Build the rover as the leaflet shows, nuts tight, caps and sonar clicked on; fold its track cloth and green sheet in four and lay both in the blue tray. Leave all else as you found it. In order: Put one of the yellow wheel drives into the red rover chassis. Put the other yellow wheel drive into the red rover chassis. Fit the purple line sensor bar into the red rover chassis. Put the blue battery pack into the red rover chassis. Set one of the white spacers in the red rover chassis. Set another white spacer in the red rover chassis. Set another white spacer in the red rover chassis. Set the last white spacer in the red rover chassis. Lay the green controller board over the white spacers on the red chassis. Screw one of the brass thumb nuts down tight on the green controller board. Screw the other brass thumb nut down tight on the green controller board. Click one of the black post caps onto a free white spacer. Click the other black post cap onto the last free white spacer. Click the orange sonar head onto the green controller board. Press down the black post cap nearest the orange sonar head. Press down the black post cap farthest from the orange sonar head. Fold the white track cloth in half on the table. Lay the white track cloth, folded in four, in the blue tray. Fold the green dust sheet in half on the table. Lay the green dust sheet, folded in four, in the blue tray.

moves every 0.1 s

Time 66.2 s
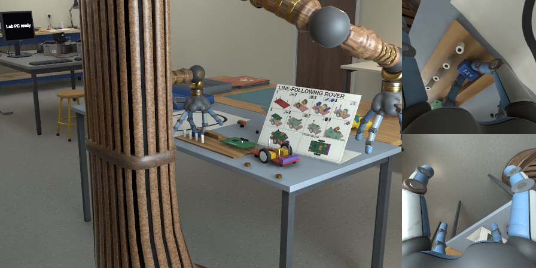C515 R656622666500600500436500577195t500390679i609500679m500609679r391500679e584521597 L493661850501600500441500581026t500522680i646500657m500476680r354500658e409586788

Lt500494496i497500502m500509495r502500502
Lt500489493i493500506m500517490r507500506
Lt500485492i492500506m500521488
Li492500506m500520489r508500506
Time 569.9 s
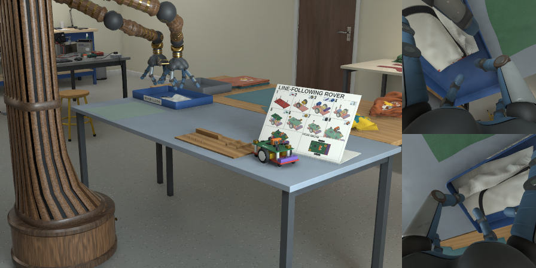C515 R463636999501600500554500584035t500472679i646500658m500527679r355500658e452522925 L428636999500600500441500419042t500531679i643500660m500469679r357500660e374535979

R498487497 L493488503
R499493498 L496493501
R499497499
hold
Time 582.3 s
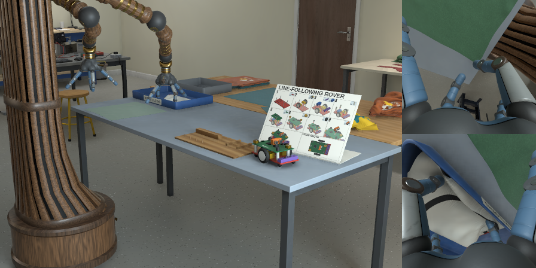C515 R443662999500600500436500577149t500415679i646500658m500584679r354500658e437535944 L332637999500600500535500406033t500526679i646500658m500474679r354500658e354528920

R502493503
R503489504
R503486504
R504481504
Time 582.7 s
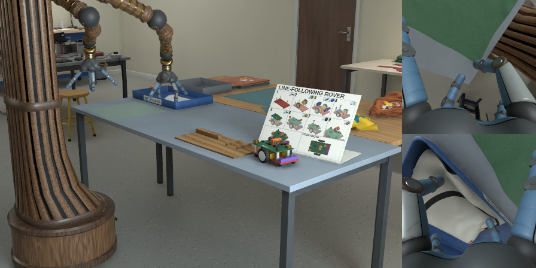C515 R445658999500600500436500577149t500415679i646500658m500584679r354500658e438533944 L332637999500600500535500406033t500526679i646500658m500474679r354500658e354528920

R503478504
R503477503
R502477501e506488500
R502478499e507487498
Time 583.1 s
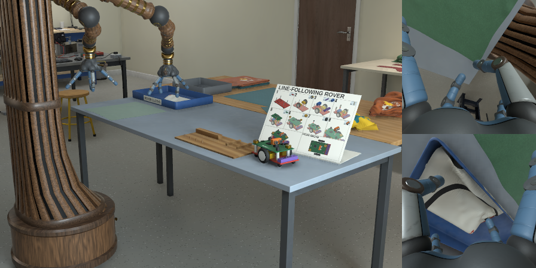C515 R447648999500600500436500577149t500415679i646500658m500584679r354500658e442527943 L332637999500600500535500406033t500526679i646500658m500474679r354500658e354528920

R503480496500499500500e508488496
R505482494
R505484493
R504488494
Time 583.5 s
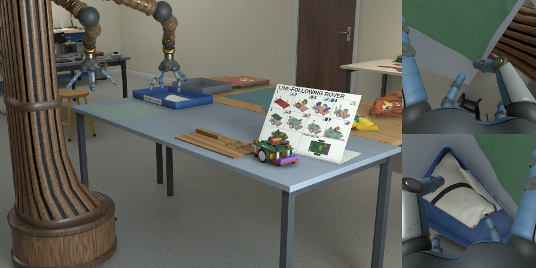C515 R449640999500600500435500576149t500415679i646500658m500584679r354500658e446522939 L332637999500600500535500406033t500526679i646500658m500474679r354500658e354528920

R503492495
R501495497
hold
hold
hold
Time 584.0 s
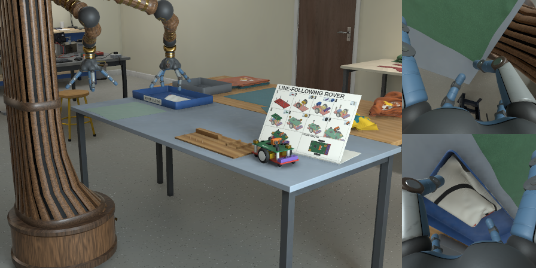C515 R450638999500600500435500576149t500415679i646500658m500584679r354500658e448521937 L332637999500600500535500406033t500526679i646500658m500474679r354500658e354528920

hold
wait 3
R500498499500502500500t500503500m500498500 L501496503500501500500t500502500m500497500
R502496497500505500500t500509500m500493500 L504493507500503500500t500503500m500496500
R505494495500507500500t500512500m500489500 L508489511500504500500m500497500
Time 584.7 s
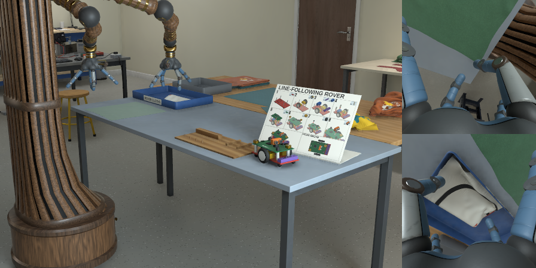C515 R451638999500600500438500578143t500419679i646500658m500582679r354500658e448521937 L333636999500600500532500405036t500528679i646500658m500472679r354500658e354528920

R507492494500509500500m500488500 L511486514500505500500
R508491494500510500500t500505500m500488500 L513484515500506500500
R508491494500511500500t500503500m500488500e504495496 L515484516500506500500
R508491493500512500500t500505500m500488500 L516484518500506500500
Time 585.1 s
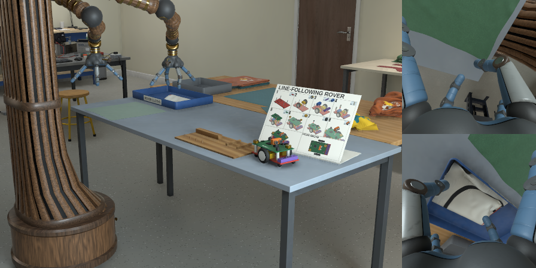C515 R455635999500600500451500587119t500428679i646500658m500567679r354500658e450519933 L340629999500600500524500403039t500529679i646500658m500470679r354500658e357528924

R508492493500512500500t500510500m500488500 L516484518500507500500
R507492494500511500500t500512500m500488500 L517485517500507499500
R506492494500511500500t500512500m500487500 L517487517500506499500
R506492495499511500500t500512500m500487500 L517488518500506500500
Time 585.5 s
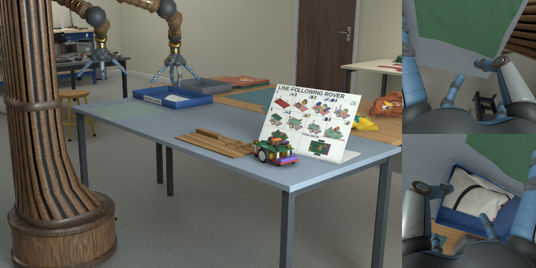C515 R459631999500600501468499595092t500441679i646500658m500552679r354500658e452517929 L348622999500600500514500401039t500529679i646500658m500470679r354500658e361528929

R505493496499511500500t500512500m500487500 L518490517500507500500
R505494497500512500500t500512500m500487500e501497499 L518492517500507499500
R504495497500512500500t500512500m500487500 L518494517500507499500
R503495498500511500500t500513500m500492500 L519496517500507499500
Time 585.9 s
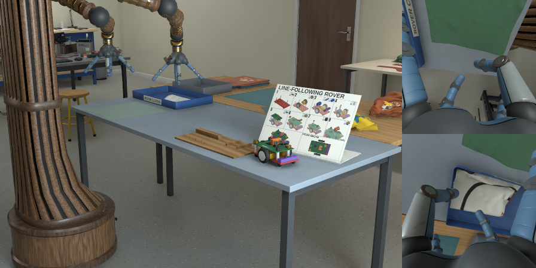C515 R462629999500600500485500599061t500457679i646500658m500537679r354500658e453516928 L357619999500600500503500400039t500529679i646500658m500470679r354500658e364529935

R501496499500510500500t500513500m500494500 L519499517501507500500
R502496499500510499500t500503499m500494498 L521500517501507500500
R501496499500510499500t500508496i495500504m500483493r505500504 L522499517500507499500
R501495500500509500500t500502499i501500500m500498499r499500500 L524499517500507499500
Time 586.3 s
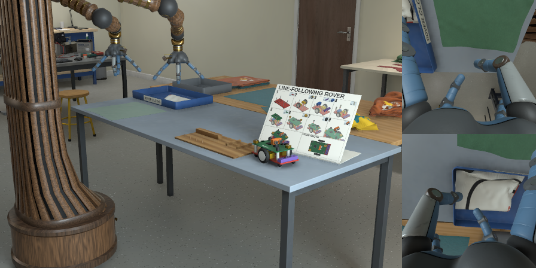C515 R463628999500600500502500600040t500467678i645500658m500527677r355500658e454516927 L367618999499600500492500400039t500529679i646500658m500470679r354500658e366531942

R501496500500509500500t500508498i497500503m500493497r503500502 L525500516500508499500e508500518
R501496500500509500500t500511496i494500505m500489494r507500505 L526500515500508499500
R501496500500509500500t500498502i501500499m500505503r498500498 L526499515500507499500
R500497499500509500500t500495504m500510505r496500497e499499504 L526499514501507499500
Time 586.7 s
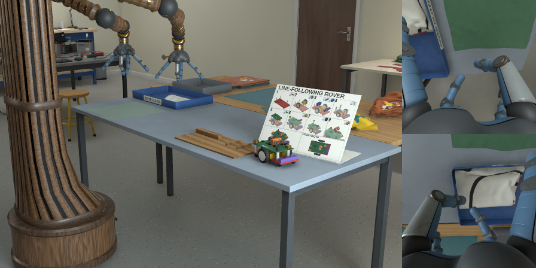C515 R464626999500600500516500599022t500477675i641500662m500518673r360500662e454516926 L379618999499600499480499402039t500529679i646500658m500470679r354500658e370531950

R500497500500509500500t500494504 L527499514501508499500
R500496500500509500500r498500498 L528499513500508499500
R500497500500510500500 L527499512500507499500
R501498500500510500500 L527499511501507499500e506498518
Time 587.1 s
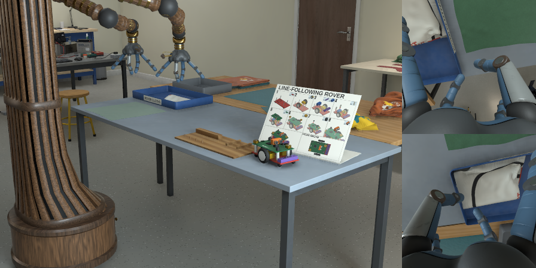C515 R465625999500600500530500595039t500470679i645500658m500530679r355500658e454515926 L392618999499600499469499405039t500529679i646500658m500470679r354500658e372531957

R501498500500509500500 L526500510501508499500e506498518
R500497500500509500500 L525499510500508499500e505499518
R500497500500509500500 L524499508500507499500e505499518
R499498501500508500500 L522499507500507499500e504498516
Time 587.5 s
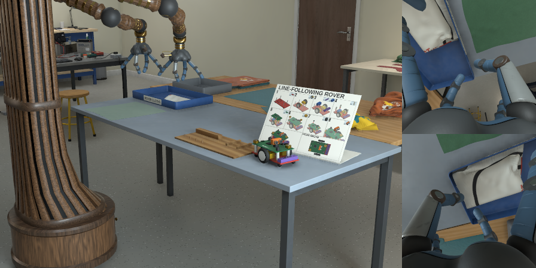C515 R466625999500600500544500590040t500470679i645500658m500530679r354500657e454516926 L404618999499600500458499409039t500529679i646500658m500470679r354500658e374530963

R499499501500507500500 L521499506501506499500e503499515
R499499501500504500500 L521500505501505499500e503499515
R499499501500502499500 L520501503500504499500
R499499501 L520502502500503499500
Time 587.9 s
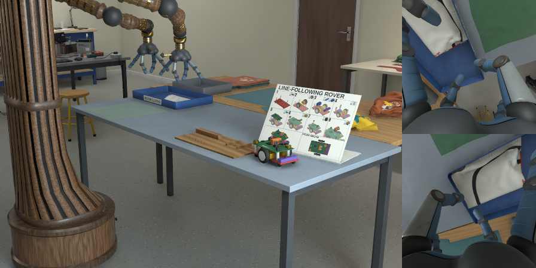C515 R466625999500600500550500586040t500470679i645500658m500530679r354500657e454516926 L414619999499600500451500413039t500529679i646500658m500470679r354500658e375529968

R499499501500501500500 L520503501500503499500
R498499502 L520504500500503499500
R497499502500501500500 L520505499500503499500
R497498502500502500500 L520505498500504499500
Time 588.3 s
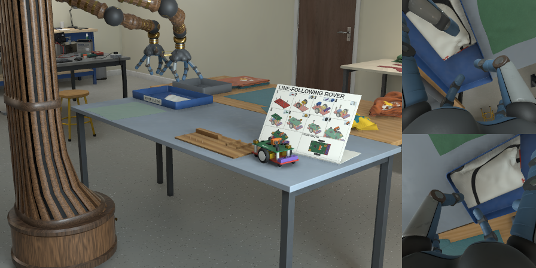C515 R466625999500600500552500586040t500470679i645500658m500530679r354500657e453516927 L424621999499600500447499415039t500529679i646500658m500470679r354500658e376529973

R498498502 L519506498500504499500
R498499502500501500500 L517505496500503499500
R498499502 L515504496500502499500
R498499501 L511503497501502499500e502498510
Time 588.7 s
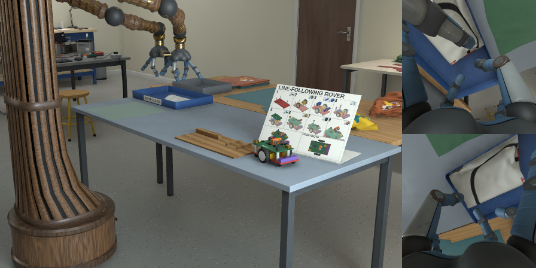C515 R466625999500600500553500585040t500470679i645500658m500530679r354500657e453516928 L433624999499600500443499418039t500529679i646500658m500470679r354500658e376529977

R498499501500501499500 L507502498
L503500498
hold
hold
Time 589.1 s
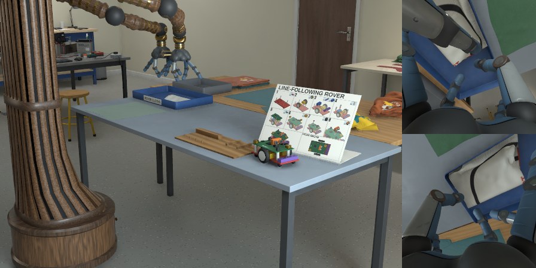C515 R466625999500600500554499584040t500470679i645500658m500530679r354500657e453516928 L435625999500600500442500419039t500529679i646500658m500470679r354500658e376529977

hold
L498500500
R498503500e498504506 L498504500e501504508
R498510500e498512506 L498510500e501511508
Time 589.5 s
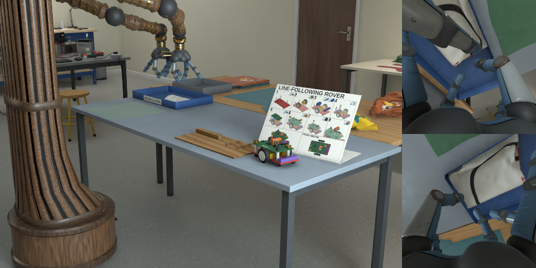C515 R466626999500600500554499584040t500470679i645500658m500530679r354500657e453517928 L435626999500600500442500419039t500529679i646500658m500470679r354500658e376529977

R499518500e497520505 L499517500e500518508
R499522499e497524505 L499522500e499521509
R499520499e497522505 L499521500e500520508
R498517500500500500500e498520505 L498517500e501519507
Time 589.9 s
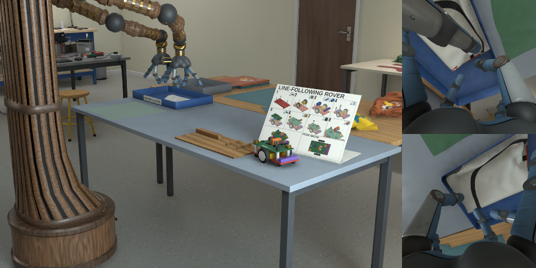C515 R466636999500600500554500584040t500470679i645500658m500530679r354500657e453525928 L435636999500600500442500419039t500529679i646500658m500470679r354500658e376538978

R498516500e498521505 L498516500e501519506
R498516500e498521504 L498516499e501519506
R498517500e498521505 L499517499e500519507
R499516500e498520505 L499516500e501518508
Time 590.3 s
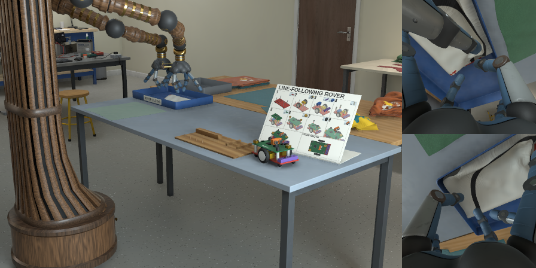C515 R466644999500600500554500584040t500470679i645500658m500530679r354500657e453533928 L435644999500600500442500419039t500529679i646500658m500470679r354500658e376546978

R499517500e498520504 L498517501e501518507
R498516500e499520504 L498516500e501518506
R498510500e500516503 L499511500e502516505
hold
